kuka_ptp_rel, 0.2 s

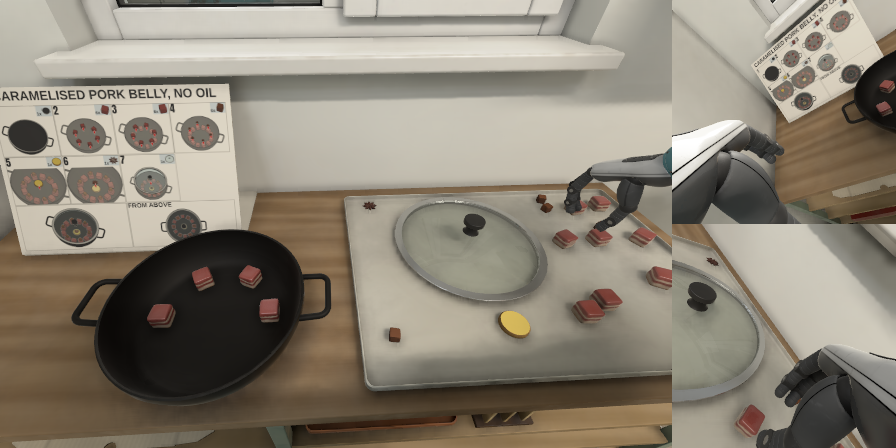R joints 94 112 -82 95 105 -50 -17, 402 -632 84, 0 0 -100, 100 -7 0, 39, tips 15 20 124, 21 74 125, 4 74 126. L joints 82 70 -12 134 89 -115 51, 410 330 264, 0 0 -100, -100 0 0, 96, tips 15 12 123, 21 -106 124, 4 -106 125. Torso joints 150. Base. Head -26 42. Camera 217 -36 438, 67 -32 -66, -43 -90 0

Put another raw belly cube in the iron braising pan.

R: PTP_REL {A1 -0.73, A2 -0.86, A3 -2.93, A4 -0.08, A5 0.01, A6 3.70, A7 -0.19}
R: GRIP(38.6)
L: PTP_REL {A1 -0.04, A2 0.04, A3 0.05, A4 0.01, A5 0.03, A6 0.02, A7 -0.01}
